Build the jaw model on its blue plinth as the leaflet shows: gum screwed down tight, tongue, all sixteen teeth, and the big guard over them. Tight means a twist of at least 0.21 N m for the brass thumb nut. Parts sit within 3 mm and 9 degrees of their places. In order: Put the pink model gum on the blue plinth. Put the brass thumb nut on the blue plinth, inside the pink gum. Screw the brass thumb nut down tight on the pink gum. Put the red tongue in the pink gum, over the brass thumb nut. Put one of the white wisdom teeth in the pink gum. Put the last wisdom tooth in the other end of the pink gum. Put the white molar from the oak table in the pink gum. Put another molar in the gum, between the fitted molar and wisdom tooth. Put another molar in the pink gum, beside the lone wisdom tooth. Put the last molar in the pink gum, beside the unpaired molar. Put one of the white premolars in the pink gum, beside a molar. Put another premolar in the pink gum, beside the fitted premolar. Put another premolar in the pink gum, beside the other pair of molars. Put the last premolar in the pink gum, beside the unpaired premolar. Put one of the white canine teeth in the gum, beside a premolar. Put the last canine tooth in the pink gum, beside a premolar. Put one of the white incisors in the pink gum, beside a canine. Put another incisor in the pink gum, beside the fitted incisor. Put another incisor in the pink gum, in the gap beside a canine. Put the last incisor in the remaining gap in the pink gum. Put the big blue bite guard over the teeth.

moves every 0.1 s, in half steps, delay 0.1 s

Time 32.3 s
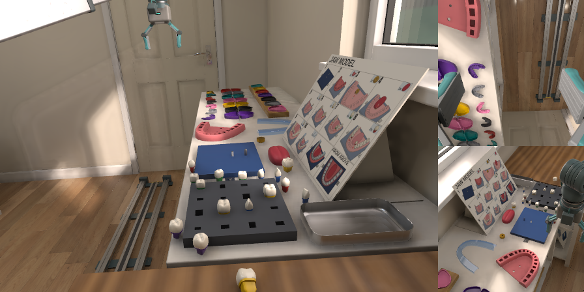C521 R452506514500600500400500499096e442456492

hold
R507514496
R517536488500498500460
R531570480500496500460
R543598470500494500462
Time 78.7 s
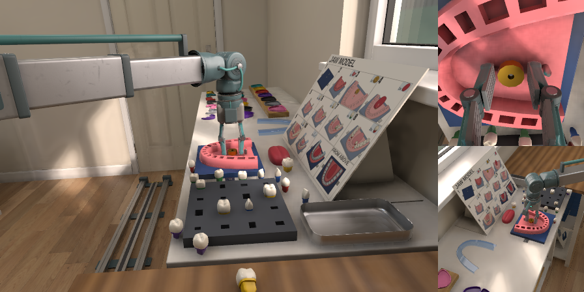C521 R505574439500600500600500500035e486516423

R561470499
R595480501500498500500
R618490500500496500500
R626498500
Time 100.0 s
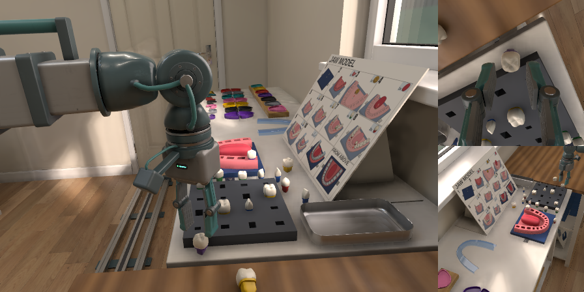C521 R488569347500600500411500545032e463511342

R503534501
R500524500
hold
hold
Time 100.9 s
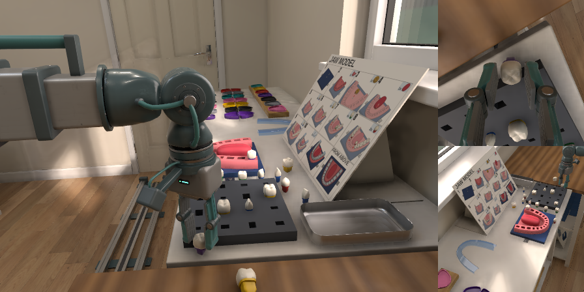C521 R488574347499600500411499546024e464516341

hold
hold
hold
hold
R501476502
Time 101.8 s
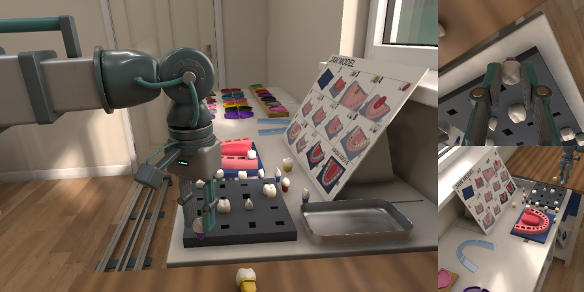C521 R488566349500600500412500548021e464510343

R533454622500530500500
R536466640500534500500
R537476648500536500500
R537482650502538499500
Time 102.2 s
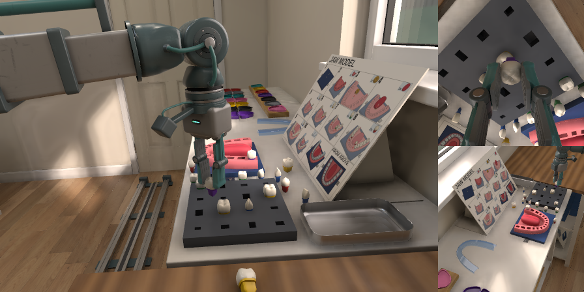C521 R493558367500600499421500561021e470503359

R537488650502538499500
R539492649502536499500
R539494649502536499500
R537498650502536499500
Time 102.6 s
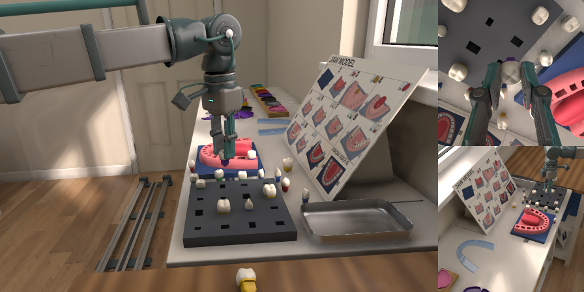C521 R501555396500600499438500579021e478500382

R537500648503538501500
R537504648503538501500
R539506649500538500500
R537510650500536500500
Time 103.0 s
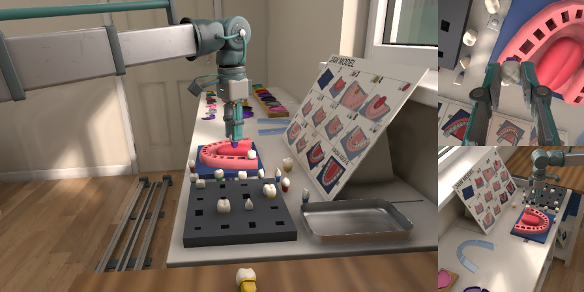C521 R507556422499600500458500591021e486500405

R537514648500536500500
R537520642502536499500
R533526628502532499500
R525534597502524499500
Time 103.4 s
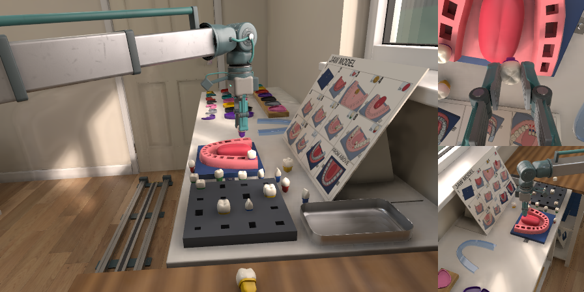C521 R513558447500600500478500598021e494502429

R516536562502516499500
R507526529
hold
hold
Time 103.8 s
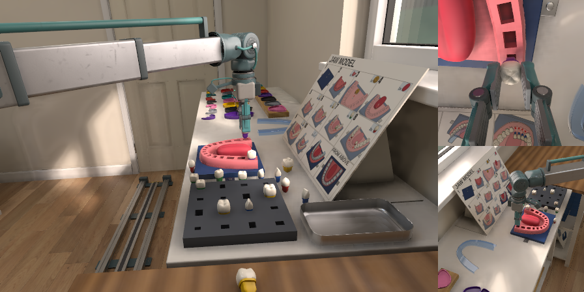C521 R516563458500600500487500599021e497507441

R500500500
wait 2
R500502500
R502506499500502500500
R502512499
R502514499
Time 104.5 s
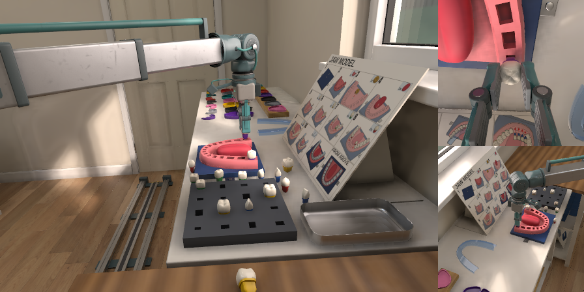C521 R516564458500600501488499599021e497507441

R500514500
R500514500
R500514500
R500516500
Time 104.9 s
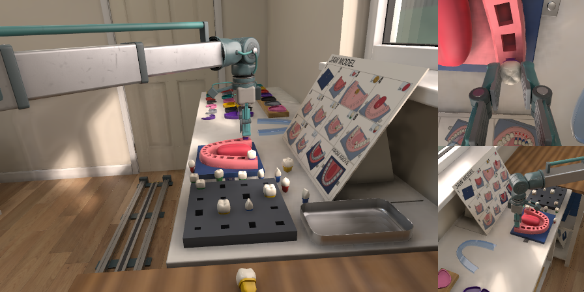C521 R516567458500600501488499599021e498510441

R500512500
hold
hold
R500502500500500500510
R500502500500500500507
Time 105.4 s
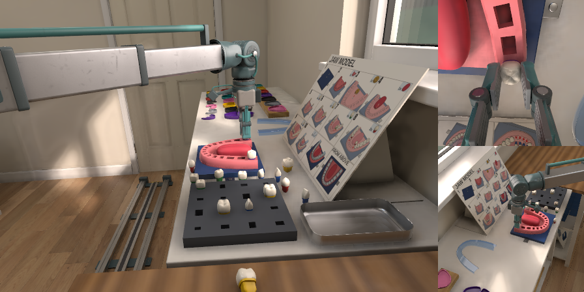C521 R516568458500600501488499599021e498511441

hold
hold
R500496500
R500480500
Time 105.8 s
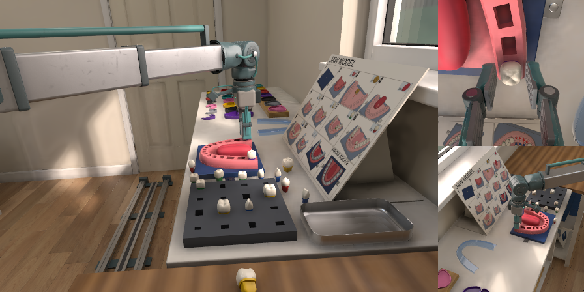C521 R516569458500600501488499599031e498512441

R501462496500502500500
R498458475498510501500
R496466447496520499509
R492476410496532499500
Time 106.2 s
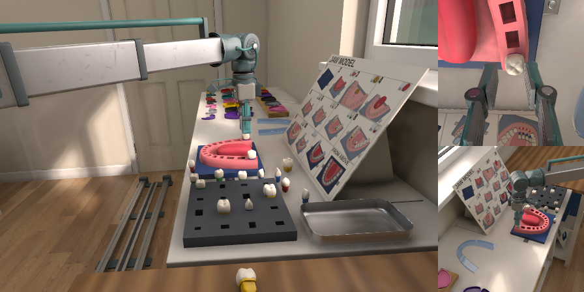C521 R516563456500600500491500600028e498507440

R487480380493542498500
R484484358493550498500
R485490349492552496500
R485494347492554496500
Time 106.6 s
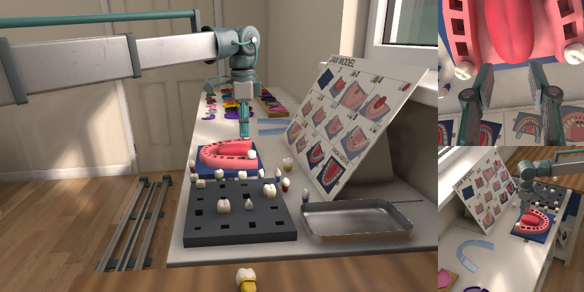C521 R514560435500600497517503599037e495504425

R485496347491554497500
R485496347491554497500
R485498347492554494500
R485500347492554494500
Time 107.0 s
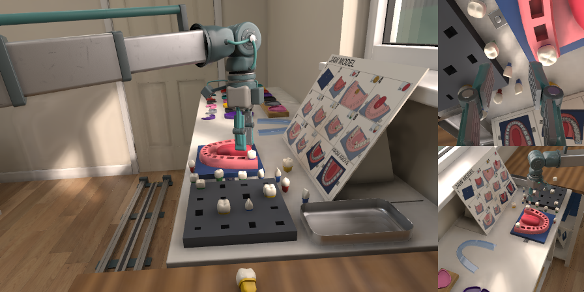C521 R512559408501600492547507588037e491503403

R485502347491554492500
R487506347491552492500
R485508347491552492500
R485510347491552492500
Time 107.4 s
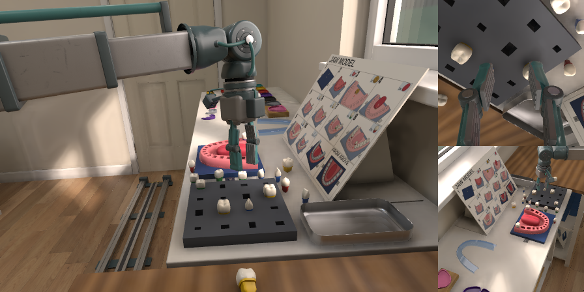C521 R509559382502599487573508568037e486504381

R485512349491554490500
R485516349493554490500
R486520351493552490500
R485528356493550490500
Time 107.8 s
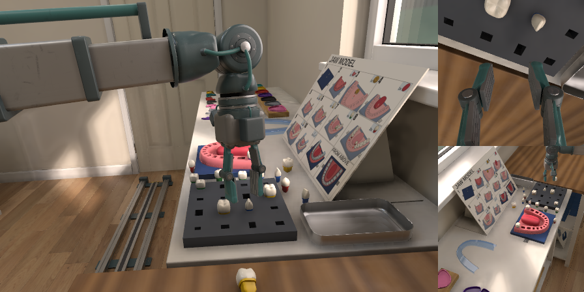C521 R507562356502598482591505541037e482506361

R487536368493546490500
R491542400493534492500
R493542433496522493500
R498530467
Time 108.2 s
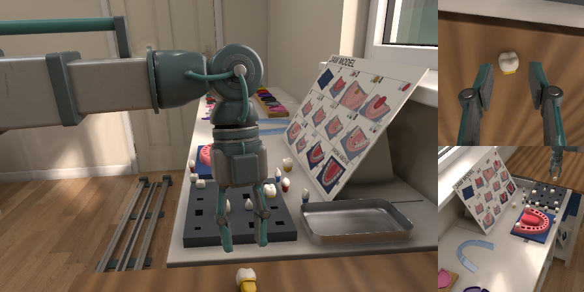C521 R505568334502598478599501516037e479511343

hold
hold
hold
hold
R498514501496504499500
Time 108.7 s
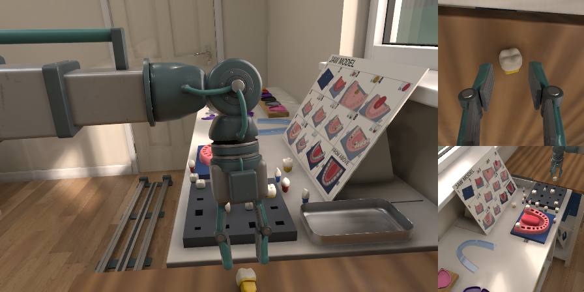C521 R505571331503597478599500513037e478514340

R498528501492506501500
R499540503
R501542502
R500530500
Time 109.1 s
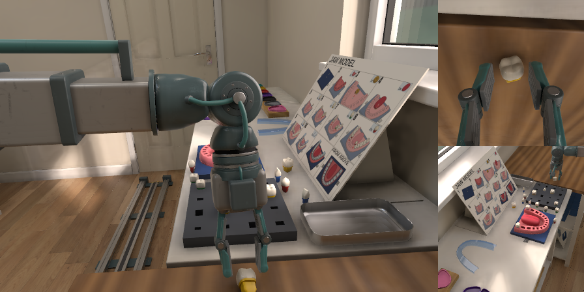C521 R504575332502597474599500511037e479518342

hold
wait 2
R500502500500500500463
hold
R500500500
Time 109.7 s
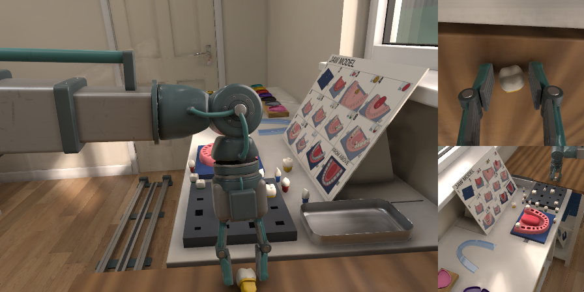C521 R504579332502597474599501511037e479521342

hold
hold
hold
hold
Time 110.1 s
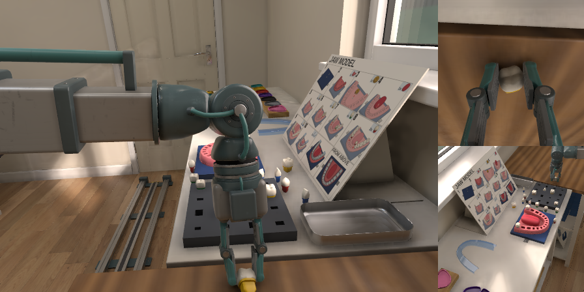C521 R504579332502597474599500511025e479521342

hold
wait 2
R501478502
R499454511503502497500
R499436542516508491500
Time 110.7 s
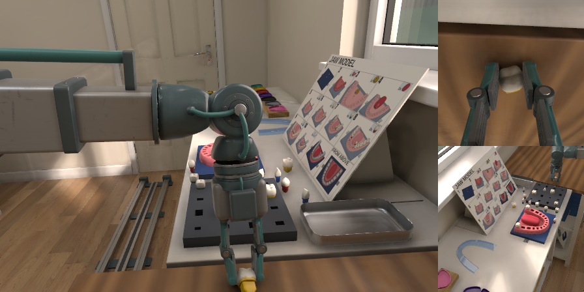C521 R505578332502597474599501511025e479521342

R500432578531512484500
R499442614546518479500
R499452635555522476500
R497464648562524478500
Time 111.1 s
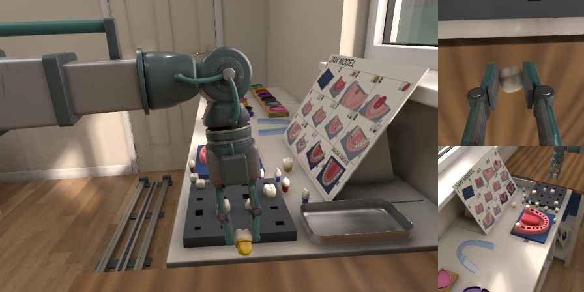C521 R504567343509599488600492504025e475510344

R496472652567524479500
R497480656569524480500
R497484656572524481500
R496490657575524484500
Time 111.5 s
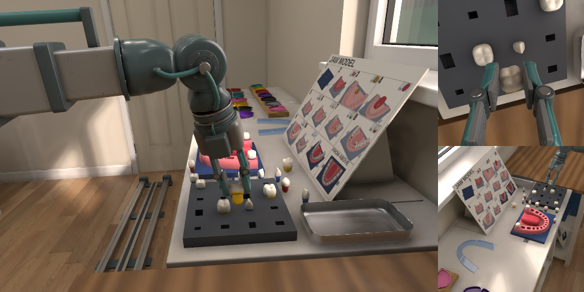C521 R504562369522595522597481485025e467508349

R496494657575522486500
R495498655576522488500
R496504652575520491500
R497510642572516494500
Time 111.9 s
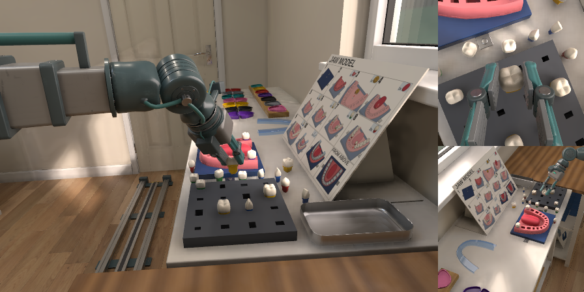C521 R503560396535575556592484464025e460516356

R497514627563512494500
R498520593547508497500
R501524561531506498500
R501518529516504499500
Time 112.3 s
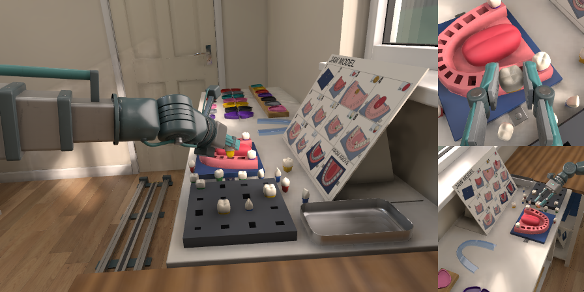C521 R502562418542549576588498453025e456530364

R500510513
hold
hold
hold
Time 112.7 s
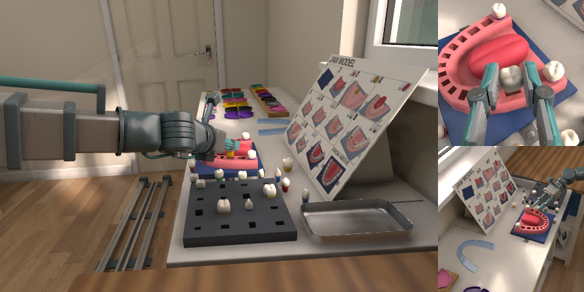C521 R502564422543543579588501452025e456534366

R500502500
R500506500
R502510499
R502512499
R500514500
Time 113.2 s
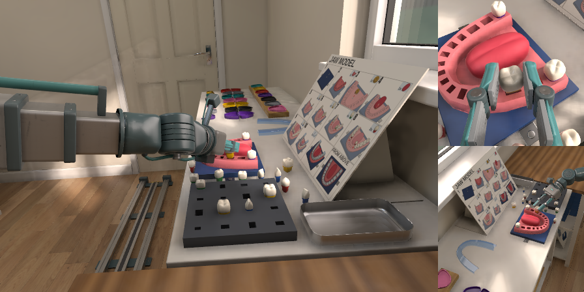C521 R502566422543543579588501452025e456535367

R500514500
R500514500
R500514500
R500514500
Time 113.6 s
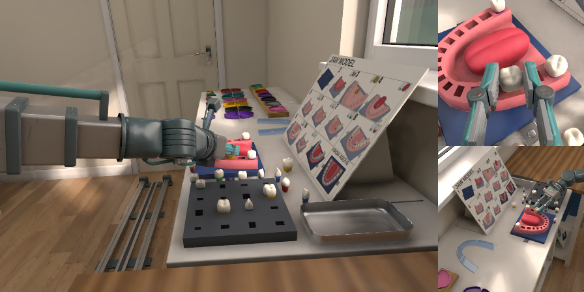C521 R502568422543543579588501452025e456537367

R500510500
R500506500
hold
hold
R500500500
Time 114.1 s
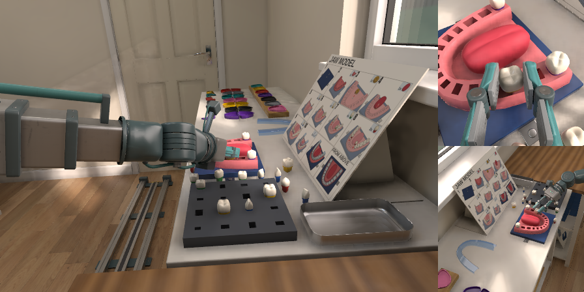C521 R502569422543543579587501452025e456538367

hold
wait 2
R500500500500500500510
R500500500500500500507
hold
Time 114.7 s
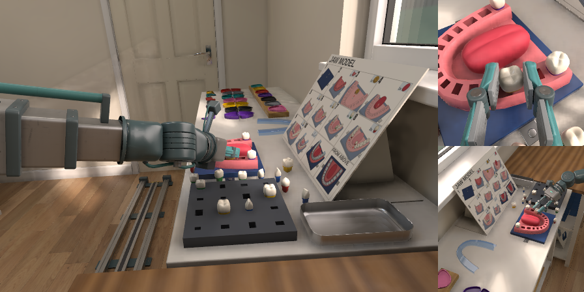C521 R502569422543543579588501452025e456538367

hold
R500494500
R500476500
R503462495496498501500
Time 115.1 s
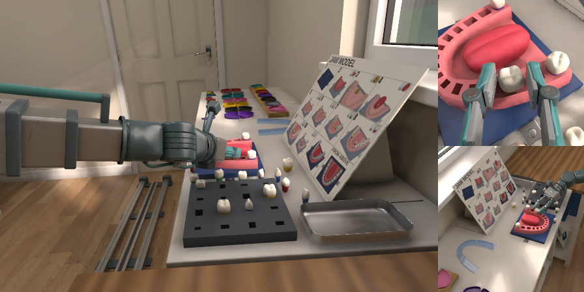C521 R502569422543543579588501452032e456538367

R508460480484496503500
R519466460468492504503
R530476436446486507500
R542482413428480510500
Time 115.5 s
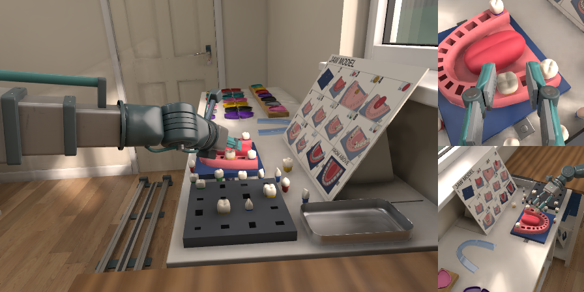C521 R503564420542548577588499453032e458530366

R548488401418476514500
R551492396415474517500
R551498396416470519500
R551506398419468524500
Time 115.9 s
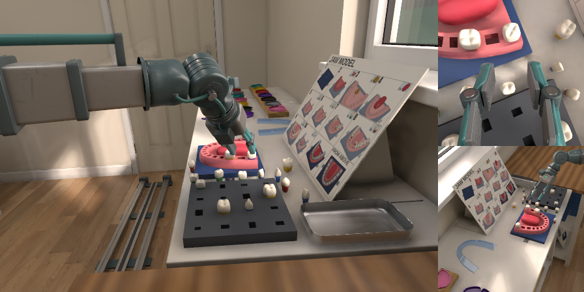C521 R511560404528581551594487470035e472513365

R550516400422466527500
R543528413433468526500
R531536438450476522500
R518536463469484514500
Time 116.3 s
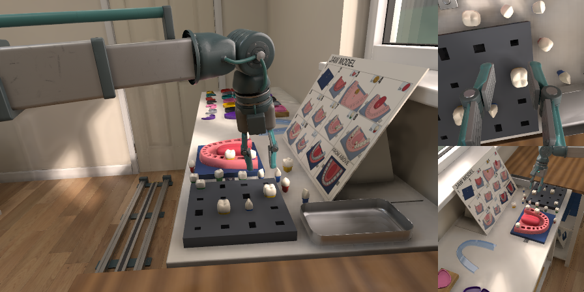C521 R519563387509599513599492494035e491507370

R509524482483492507500
hold
hold
R500502500
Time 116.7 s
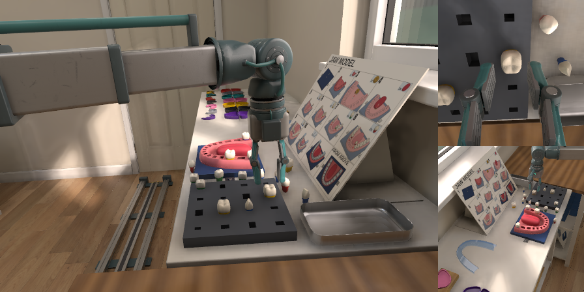C521 R522567382502600500600498502035e497510373

hold
hold
R500510500501500502500
R500522500499500503500
R502532499
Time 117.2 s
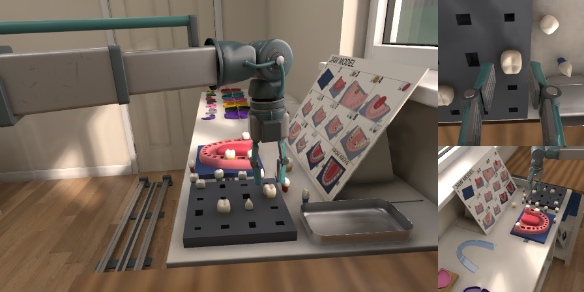C521 R522568382502600500600498502035e497510373

R502534499
R500526500
hold
hold
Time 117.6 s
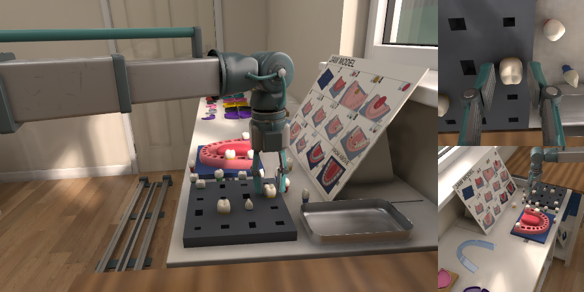C521 R522573382501600499600499502035e498515373

hold
R500500500501500502465
hold
hold
hold
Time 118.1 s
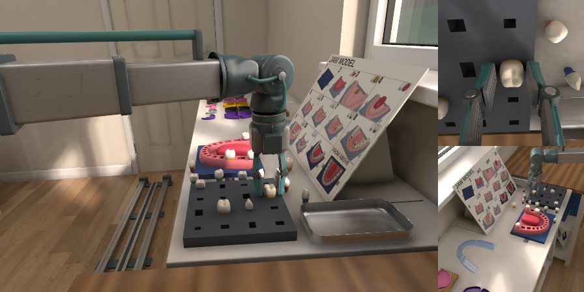C521 R522574382500600499600500502029e498516373

hold
hold
hold
hold
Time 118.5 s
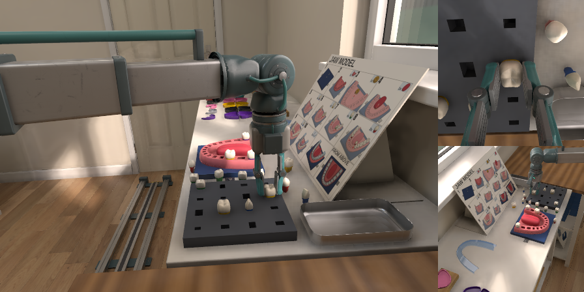C521 R522573382500600499600500502023e499516373

R501472502500498500500
R498446507500492500500
R493430530500470500500
R484432555500446500500
R477446579500424500500
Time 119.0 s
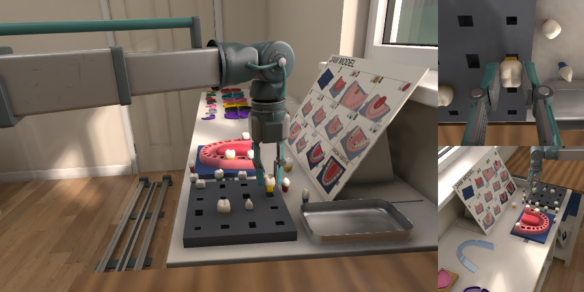C521 R522566383500600499600500508023e498509375

R473462593500410500500
R470478598499402503500
R472488601499400503500
R472496601501400502500
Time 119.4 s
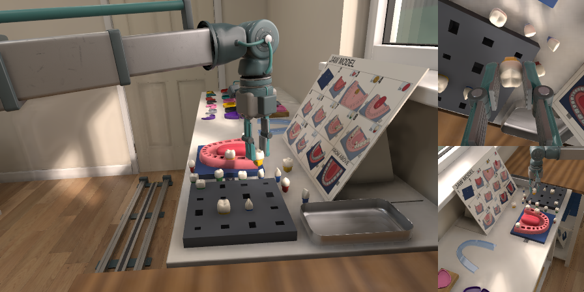C521 R518559396501600499588500548023e494503387

R471502600501400502500
R472510591501408502500
R477518579501422502500
R484530554503448501500
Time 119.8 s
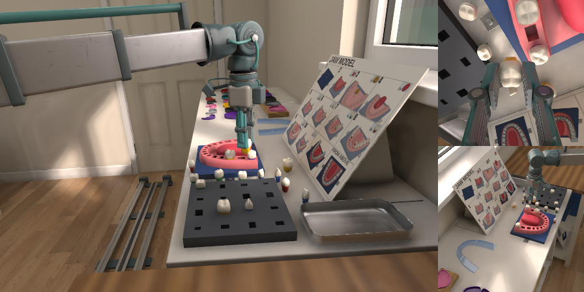C521 R512559415500600499539501592023e491503403

R492536528502472499500
R497530509
hold
hold
